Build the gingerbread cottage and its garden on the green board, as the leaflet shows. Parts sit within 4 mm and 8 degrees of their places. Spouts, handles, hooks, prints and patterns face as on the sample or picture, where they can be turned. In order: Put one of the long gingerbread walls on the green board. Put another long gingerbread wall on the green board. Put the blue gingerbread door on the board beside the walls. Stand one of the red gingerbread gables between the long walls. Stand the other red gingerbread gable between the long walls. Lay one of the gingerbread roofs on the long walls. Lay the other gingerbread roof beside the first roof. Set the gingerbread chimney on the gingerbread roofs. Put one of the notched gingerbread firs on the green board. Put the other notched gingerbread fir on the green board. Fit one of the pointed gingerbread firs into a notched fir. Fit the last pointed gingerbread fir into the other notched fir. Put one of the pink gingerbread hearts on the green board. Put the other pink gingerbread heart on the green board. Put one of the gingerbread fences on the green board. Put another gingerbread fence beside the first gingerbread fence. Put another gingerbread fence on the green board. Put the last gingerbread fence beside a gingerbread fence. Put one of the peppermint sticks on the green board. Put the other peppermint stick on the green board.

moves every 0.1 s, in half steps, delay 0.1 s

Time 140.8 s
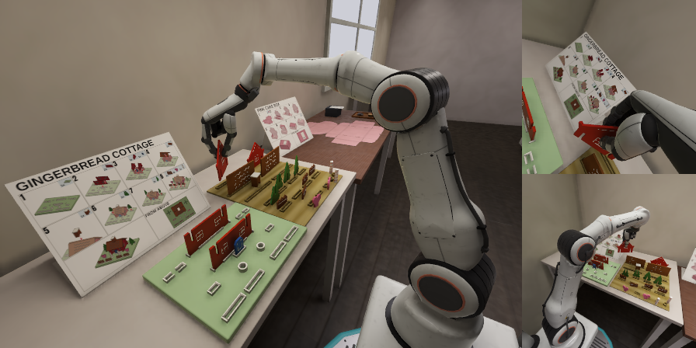C527 R462572429493600501400493499001t522556676i534579678m509579677r485560580l469559573e566522357

R495500409498462500500
R495502409496462499500
R495500409496462499500
R494500407496462499500
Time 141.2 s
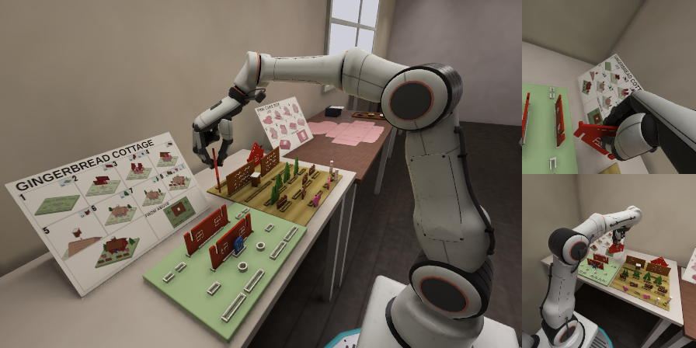C527 R460572410493600499404493471001t522556676i534579678m509579677r485560580l469559572e567520352

R495500407498462500500
R495500407498462500500
R495502409496462499500
R495504409496462499500
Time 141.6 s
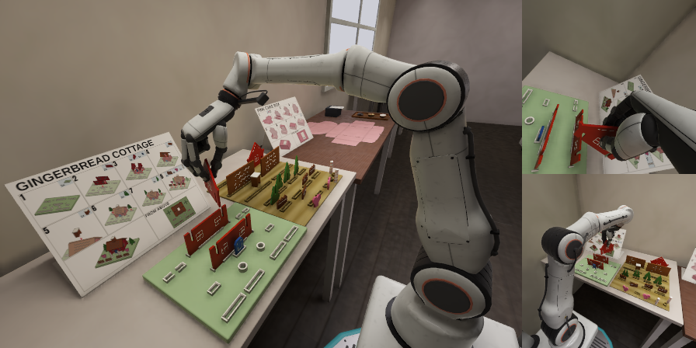C527 R459572390494600497417494445001t522556676i534579678m509579677r485560580l469559572e566519348

R495504411496462499500
R495504409496462499500t502513496i498493498m499494498r500501499
R494506415498464500500
R496508425498470500500
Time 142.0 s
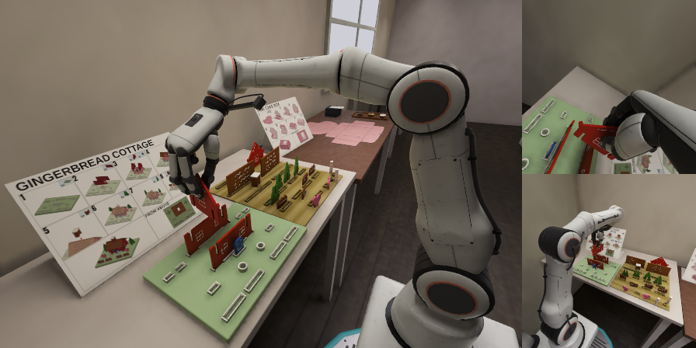C527 R457573371495600496435494424001t522556677i534578678m509578678r486561580l469559572e564519346

R498510442496478499500
R500510461496484499500
R500510480498490500500
hold
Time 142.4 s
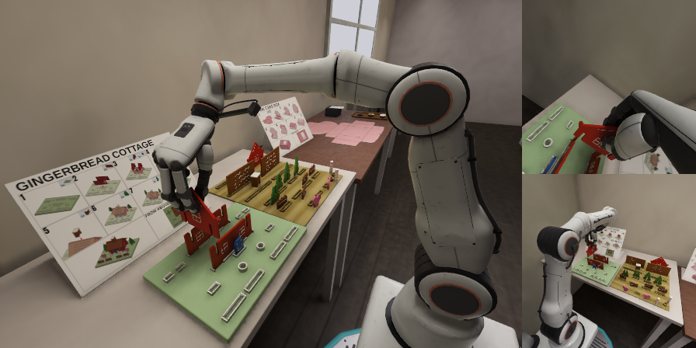C527 R457575362496600495445493417001t522556677i533578678m509578678r486561579l469559572e563520345

R502502498
hold
R502500500
hold
